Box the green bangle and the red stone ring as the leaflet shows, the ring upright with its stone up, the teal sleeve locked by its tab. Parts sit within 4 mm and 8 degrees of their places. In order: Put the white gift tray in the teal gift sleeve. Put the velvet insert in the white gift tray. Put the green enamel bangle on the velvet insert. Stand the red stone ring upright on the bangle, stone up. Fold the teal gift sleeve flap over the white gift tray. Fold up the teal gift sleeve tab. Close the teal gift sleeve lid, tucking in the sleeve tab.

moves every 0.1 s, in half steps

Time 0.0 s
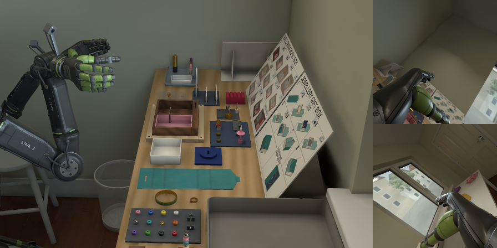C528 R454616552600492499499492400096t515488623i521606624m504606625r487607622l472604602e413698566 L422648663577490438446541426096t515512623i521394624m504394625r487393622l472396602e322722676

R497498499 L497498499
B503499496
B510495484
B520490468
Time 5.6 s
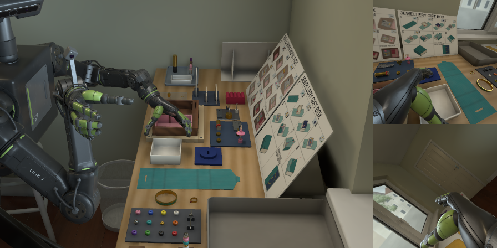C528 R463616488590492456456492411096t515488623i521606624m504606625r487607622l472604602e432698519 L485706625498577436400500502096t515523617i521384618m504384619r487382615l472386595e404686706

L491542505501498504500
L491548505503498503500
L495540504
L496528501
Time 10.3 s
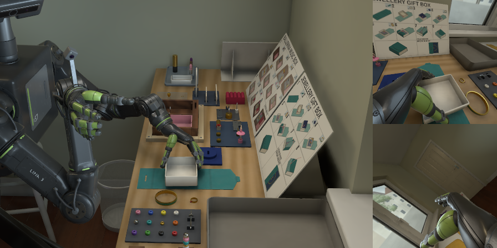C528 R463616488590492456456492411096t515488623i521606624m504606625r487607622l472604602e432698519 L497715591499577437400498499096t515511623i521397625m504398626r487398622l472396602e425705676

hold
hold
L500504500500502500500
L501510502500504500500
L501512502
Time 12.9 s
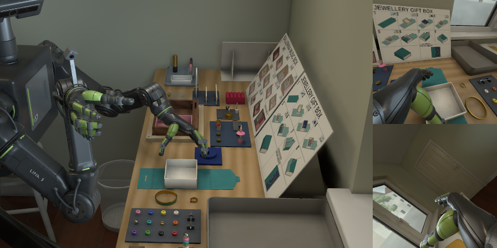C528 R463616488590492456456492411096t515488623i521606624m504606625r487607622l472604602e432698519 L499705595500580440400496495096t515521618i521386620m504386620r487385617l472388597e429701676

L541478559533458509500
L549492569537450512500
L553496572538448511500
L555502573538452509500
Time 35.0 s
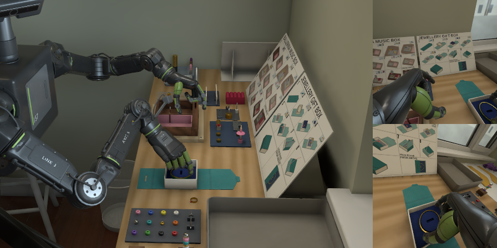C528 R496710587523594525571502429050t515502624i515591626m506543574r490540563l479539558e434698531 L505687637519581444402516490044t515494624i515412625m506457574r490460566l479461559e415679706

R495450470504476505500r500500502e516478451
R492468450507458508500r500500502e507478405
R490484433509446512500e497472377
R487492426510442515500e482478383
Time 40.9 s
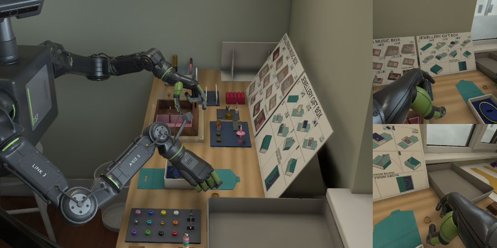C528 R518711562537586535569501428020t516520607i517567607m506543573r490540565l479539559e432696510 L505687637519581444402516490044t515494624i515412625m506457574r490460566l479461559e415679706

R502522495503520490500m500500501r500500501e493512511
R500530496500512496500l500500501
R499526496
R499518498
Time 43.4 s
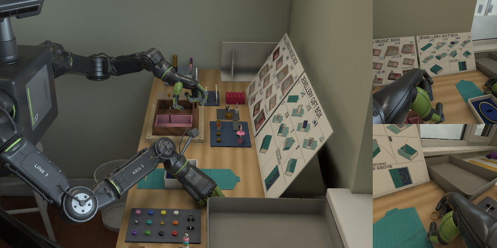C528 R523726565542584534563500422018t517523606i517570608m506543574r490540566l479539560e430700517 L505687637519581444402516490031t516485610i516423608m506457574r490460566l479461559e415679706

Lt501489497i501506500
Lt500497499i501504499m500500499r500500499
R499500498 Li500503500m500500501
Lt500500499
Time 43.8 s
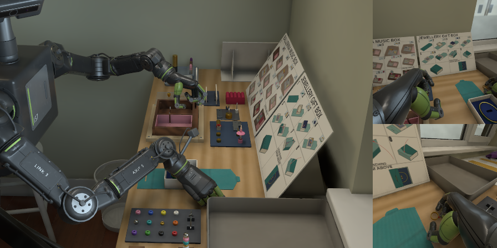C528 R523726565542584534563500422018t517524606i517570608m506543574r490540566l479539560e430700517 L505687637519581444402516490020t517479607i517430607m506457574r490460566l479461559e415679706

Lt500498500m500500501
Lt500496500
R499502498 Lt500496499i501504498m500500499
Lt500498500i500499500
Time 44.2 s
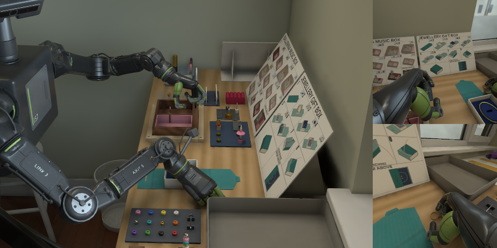C528 R523726565542584534563500422018t517524606i517570608m506543574r490540566l479539560e430700517 L505687637519581444402516490016t517476606i517432607m506457574r490460566l479461559e415679706

Li500499500
hold
hold
Rt500505500i500495500
hold
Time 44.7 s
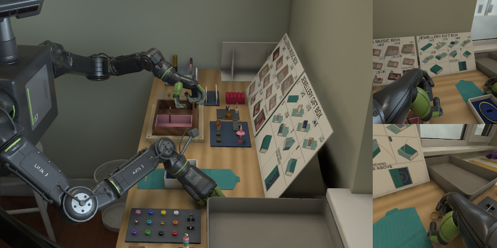C528 R523726565542584534563500422017t517524606i517569608m506543574r490540566l479539560e430700517 L505687637519581444402516490016t517475606i517431607m506457574r490460566l479461559e415679706

hold
Ri501495500
Ri501495500
Rt500502500i501495500
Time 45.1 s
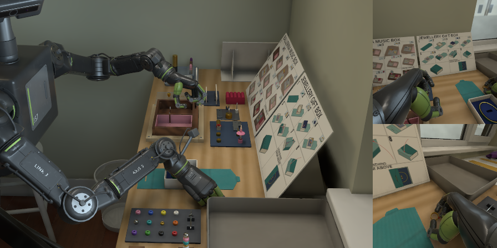C528 R523726565542584534563500422009t518529606i518563608m506543574r490540566l479539560e430700517 L505687637519581444402516490016t517475606i517431607m506457574r490460566l479461559e415679706

Rt500503500i501495500
Rt500500499i500499499
Rt500503499i500497498m500500498r500500498l500500498
Rm500500497r500500497l501500497
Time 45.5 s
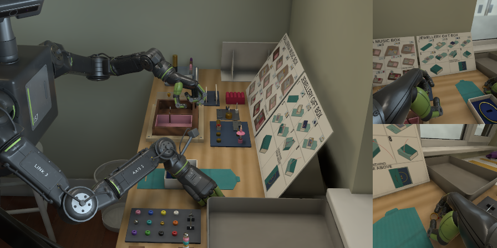C528 R523726565542584534563500422009t518529606i518561608m506543574r490540566l479539560e430700517 L505687637519581444402516490016t517475606i517431607m506457574r490460566l479461559e415679706

Rt499504499i500496499m500500497
Rm500500497r500500497l501500497
Ri501495498m500500497r500500497
hold
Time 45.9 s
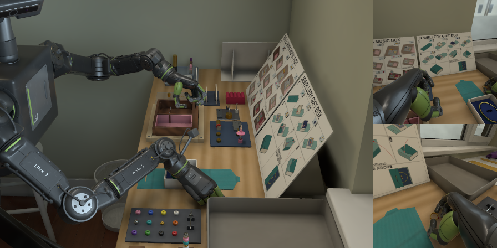C528 R523726565542584534563500422008t518530607i518562608m506544569r490540561l479539556e430700517 L505687637519581444402516490016t517475606i517431607m506457574r490460566l479461559e415679706

Rm500500497r500500497l500500498
hold
Rm500500497r500501498l500501498
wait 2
R497488499m500501498r499501499l500501499
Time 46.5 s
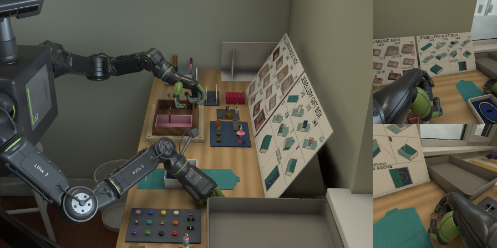C528 R523726565542584533562500422008t518530607i518562608m506544566r490541559l479540553e430700517 L505687637519581444402516490016t517475606i517431607m506457574r490460566l479461559e415679706

R497472499
R498444501497496497500t500502498i501496498m500501499r500501499e514480493
R493428505489490493500t500501499m500500501r500501500e519474489
R484436514470478483500m500500502r500500501l500500501e513480482
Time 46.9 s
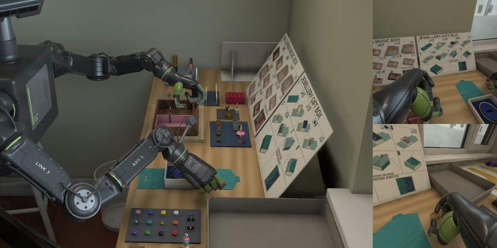C528 R522714566544585530566493426008t518530607i518562608m506544565r490542558l478541552e433696515 L505687637519581444402516491016t517475606i517431607m506457574r490460566l479461559e415679706

R475458524454466474500m500499503r500500502l500499502e505488479
R470472528444460470500i500497499e501490474
R468480529442458470500e500490470
R468486529445456472500e499486468
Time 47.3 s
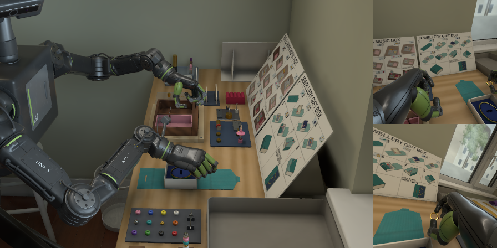C528 R516709572556582510578452460008t518530607i518562608m506544567r490541560l478540554e433694510 L505687637519581444402516490016t517475606i517431607m506457574r490460566l479461559e415679706

R470488528445454474500e501480463
R471490526445452478500e502474461
R471492526444450482500e505468457
R470494524445448484500e507458457
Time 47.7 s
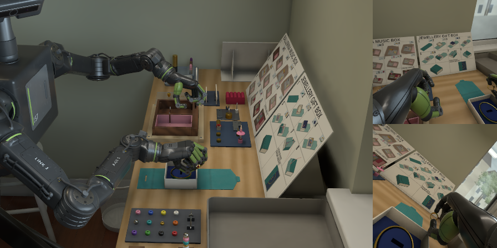C528 R511707577567574499573433513008t518530607i518562608m506544567r490541560l478540554e434689502 L505687637519581444402516491016t517475606i517431607m506457574r490460566l479461559e415679706

R470496524445446489500
R472496521444446493500t500502498i501496498l501500500
R472498521445446495500
R472498523445446497500t500503498i501494498m500500499r500500499e522424475
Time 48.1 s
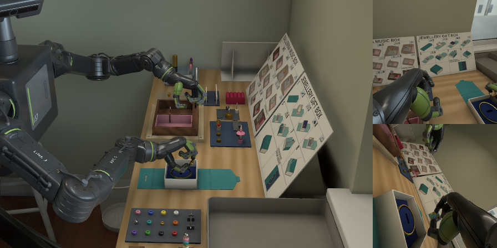C528 R505707582573569497553447565008t518530607i518562608m506544567r490541560l479540554e436677494 L505687637519581444402516491016t517475606i517431607m506457574r490460566l479461559e415679706

R472498523446446499500t500504498m500501498l500501499e529410485
R474498521446446499500r500501498l500501498e530400495
R474500521444446499500
R476506522447448501500m500500499
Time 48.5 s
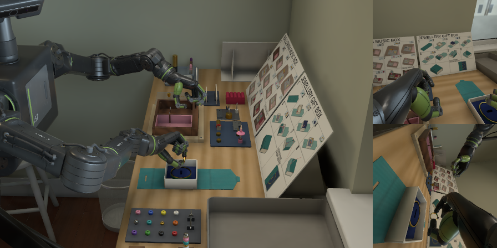C528 R500707587575566498519481596008t518530607i518562609m506545565r490542558l478541553e443657493 L505687637519581444402516490016t517475606i517431607m506457574r490460566l479461559e415679706

R481514518453454500500
R493524509470472500500
R503532501487488500500
R504524499t500503498
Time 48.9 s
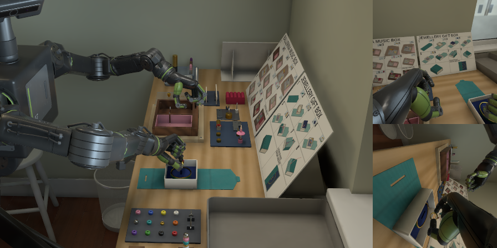C528 R499714589575566499502500600008t518530607i518562609m506544565r490542558l478541552e447646499 L505687637519581444402516490016t517475606i517431607m506457574r490460566l479461559e415679706

Rt499502498i500496498m500500501l500500501
Rm500500502r500499501
Ri501496498r500499502l500499502
Rm500500502
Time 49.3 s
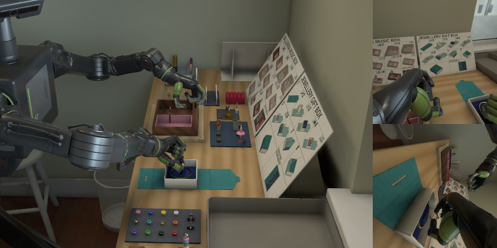C528 R499714589575566499502499600008t517530607i518562609m506544567r490541559l478540554e447647499 L505687637519581444402516491016t517475606i517431607m506457574r490460566l479461559e415679706

hold
R497500497503500501500
R493506494504498500500
R493510492
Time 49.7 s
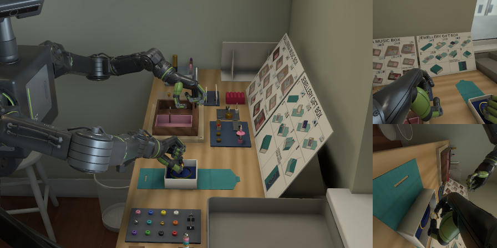C528 R498715589575567501501498600008t517530607i518562609m506544567r490541560l478540554e446648498 L505687637519581444402516490016t517475606i517431607m506457574r490460566l479461559e415679706

R495510491504498499500
R496506495
R497506497502500499500
R497504499502500499500
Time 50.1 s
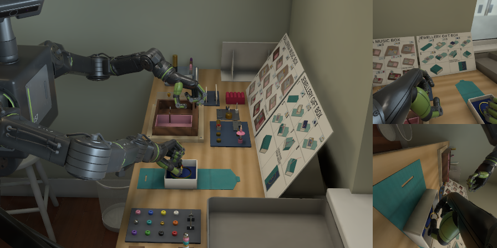C528 R498717588575566503500496600008t517530607i518562609m506544567r490541560l478540554e445651496 L505687637519581444402516490016t517475606i517431607m506457574r490460566l479461559e415679706

R499504498
R499502498
R499500498
R499500498500500496500
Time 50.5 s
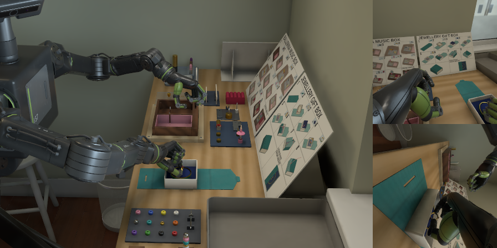C528 R498717588575566503500496600008t517530607i518562609m506544567r490541560l478540554e445652496 L505687637519581444402516490016t517475606i517431607m506457574r490460566l479461559e415679706

R497500499500500487500
R493502498499500479500
R493502498500500477500e489542493
R495500498499502481500
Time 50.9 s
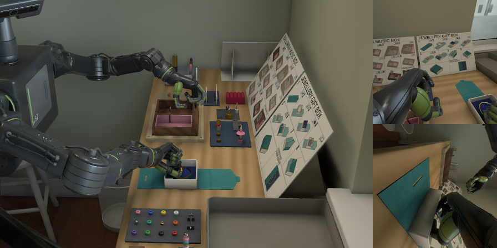C528 R498718588584555503500496600008t517530607i518562609m506544568r490541560l478540554e443660494 L505687637519581444402516490016t517475606i517431607m506457574r490460566l479461559e415679706

hold
R497498499501500497500
hold
hold
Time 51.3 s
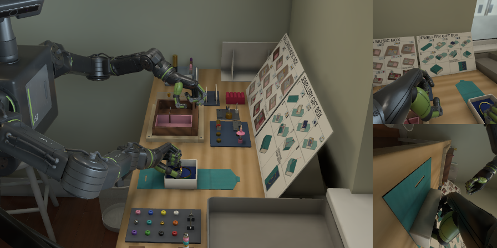C528 R498718588585553502500496600008t517530607i518562609m506544568r490541560l478540554e442662494 L505687637519581444402516490016t517475606i517431607m506457574r490460566l479461559e415679706

Rt500501500i500497499
R497498499t499500500i500499500
Rt500498500i500502500
Rt500495500i500505500
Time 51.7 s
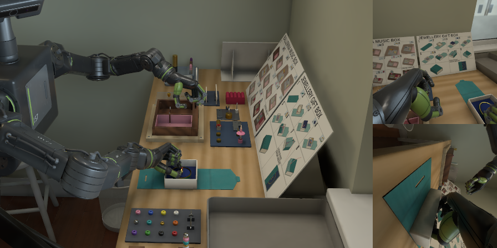C528 R498718588585553502500496600009t517529607i518563609m506544568r490541560l478540554e442662494 L505687637519581444402516490016t517475606i517431607m506457574r490460566l479461559e415679706

Rt500497500i499506500m500500501r500500501l500500501
Ri499504499m500499504r500499503l501499502
Rm500499505r500498503l501499503
Ri500500499m500500505r500498503
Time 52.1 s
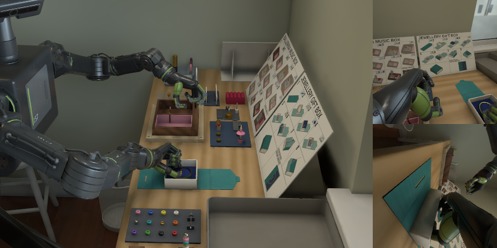C528 R498718588585553502500496600014t517527607i517568608m506543572r490540563l479539557e442662494 L505687637519581444402516490016t517475606i517431607m506457574r490460566l479461559e415679706

Ri500499500m500500503r500500502l500500502
Ri500499500r500500502l500500502
R499492498501500502500
R499484498500500506500r500500502
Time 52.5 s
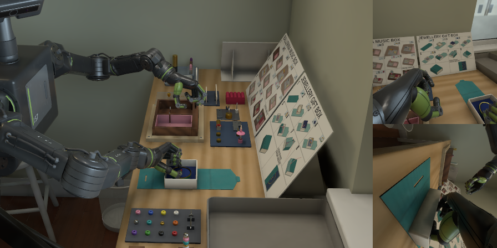C528 R498717588584554502500496600013t517527607i517567608m506543574r490540565l479539559e443661494 L505687637519581444402516490016t517475606i517431607m506457574r490460566l479461559e415679706

R497482499499500513500
R498486501500498523500
R500488500501498525500
R499490498501500521500
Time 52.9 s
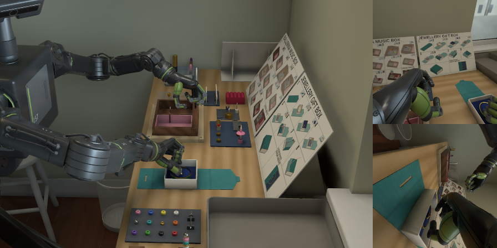C528 R498715588575566503500496600013t517527607i517567608m506543574r490540566l479539559e445651495 L505687637519581444402516490016t517475606i517431607m506457574r490460566l479461559e415679706

R497494499501500515500
hold
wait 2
Rt500502499i500498499
Rt501507497i501493497m500500498r500501498l500500499
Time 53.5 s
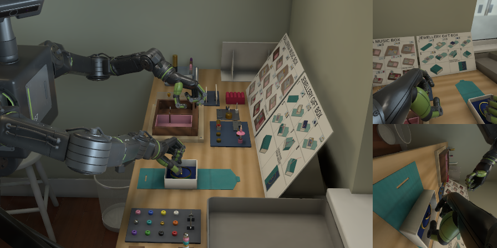C528 R497715588572569503500495600013t517527607i517567608m506543574r490540566l479539559e446648496 L505687637519581444402516490016t517475606i517431607m506457574r490460566l479461559e415679706

Rt501502499i501497499m500500501r500501500l500500501
Rt501507497i501493497m500500498r500501498l500500499
Rt500499501i500500501m500500501r500500501l500500501
Rt500505498i501494498m500500498r500500499l500500498
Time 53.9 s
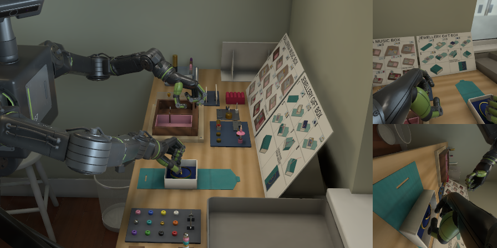C528 R497715588572569503500495600003t518533604i518560605m506543572r490541565l478539559e446648496 L505687637519581444402516490016t517475606i517431607m506457574r490460566l479461559e415679706

Rt500498502i500501502m500500502r500499501l500500501
Rt501504499i501495499m500500499r500500499l501500499
R500500496t500498502i499503502m500500502r500500501l501500501
R507504491
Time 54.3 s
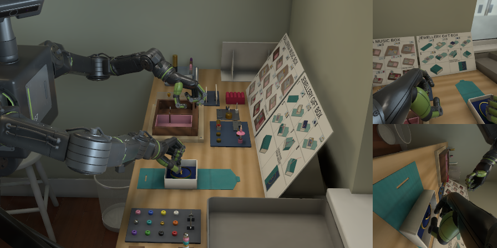C528 R498715588572569503500495600001t518535605i519558606m506543573r491540565l479539559e446648496 L505687637519581444402516490016t517475606i517431607m506457574r490460566l479461559e415679706

R511510489l500500501
R506518493
R500516496
R496506495
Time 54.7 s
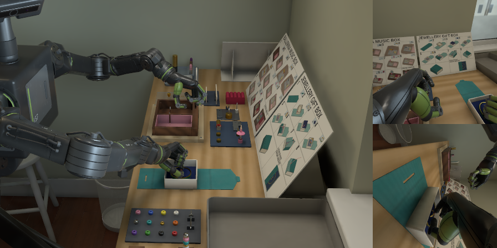C528 R499718587572569503500495600005t518532606i518562608m506543574r491540566l479539560e445651496 L505687637519581444402516490016t517475606i517431607m506457574r490460566l479461559e415679706

R498498494
R498498494
R498498494
R498498494
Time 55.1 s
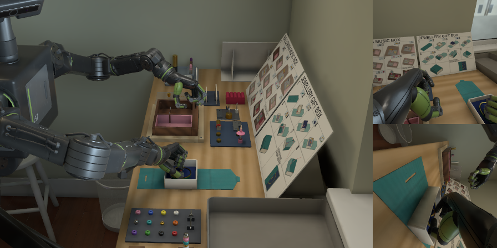C528 R499718586572569503500495600005t518532606i518562608m506543574r491540566l479539560e445651495 L505687637519581444402516490016t517475606i517431607m506457574r490460566l479461559e415679706

R498498494
hold
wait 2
Ri500501500
R499498496
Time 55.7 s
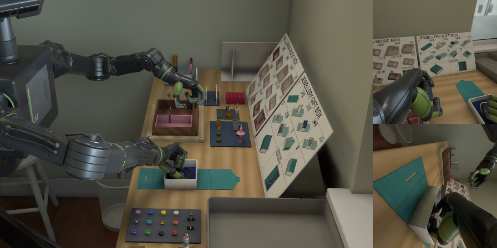C528 R499718585572569503500495600006t518532606i518563608m506543574r491540566l479539560e445651495 L505687637519581444402516490016t517475606i517431607m506457574r490460566l479461559e415679706

hold
hold
Ri500499500
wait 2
R498498501
R499498503i500499500
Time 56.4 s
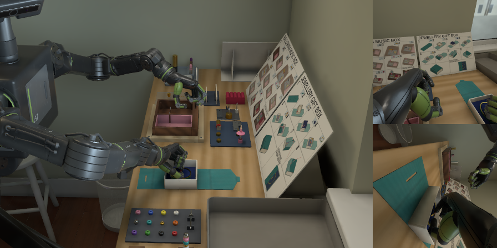C528 R499718585572569503500495600006t518532606i518563608m506543574r491540566l479539560e445651495 L505687637519581444402516490016t517475606i517431607m506457574r490460566l479461559e415679706

R498494505
R498488507
R497482510
R497482510
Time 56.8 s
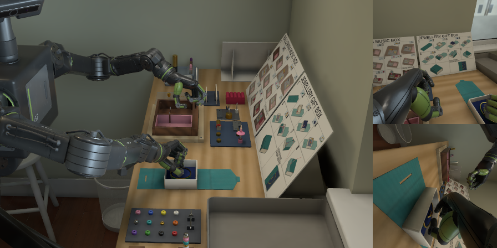C528 R499716587572569503500495600005t518532606i518562608m506543574r491540566l479539560e445649496 L505687637519581444402516490016t517475606i517431607m506457574r490460566l479461559e415679706

R498488505
hold
hold
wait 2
R500502494
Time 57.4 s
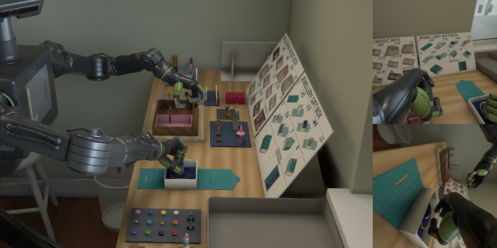C528 R499715588572569503500495600005t518532606i518562608m506543574r491540566l479539560e446648497 L505687637519581444402516490016t517475606i517431607m506457574r490460566l479461559e415679706

R498508488
R498512488
R498512494
R499508496
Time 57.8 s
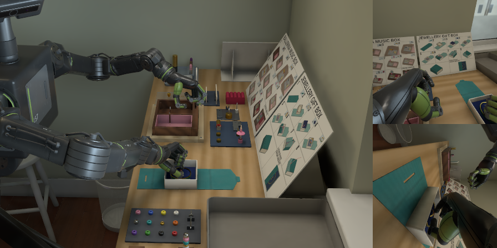C528 R499718586572569503500495600005t518532606i518562608m506543574r491540566l479539560e445650495 L505687637519581444402516490016t517475606i517431607m506457574r490460566l479461559e415679706

R498502494
hold
R498498494
R498498494
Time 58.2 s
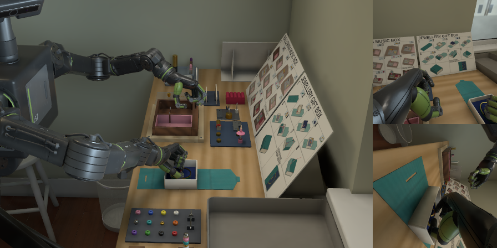C528 R499718585572569503500495600005t518532606i518562608m506543574r491540566l479539560e445651495 L505687637519581444402516490016t517475606i517431607m506457574r490460566l479461559e415679706

R498498494
hold
R499498496
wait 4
R498498501
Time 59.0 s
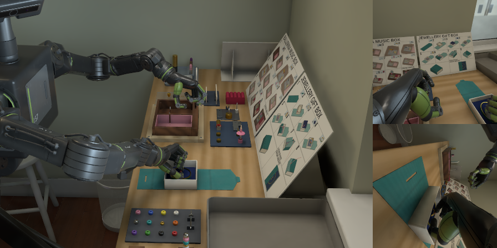C528 R499718585572569503500495600006t518532606i518562608m506543574r491540566l479539560e444651494 L505687637519581444402516490016t517475606i517431607m506457574r490460566l479461559e415679706

R499498503
R498494507
R498488507
R497482510
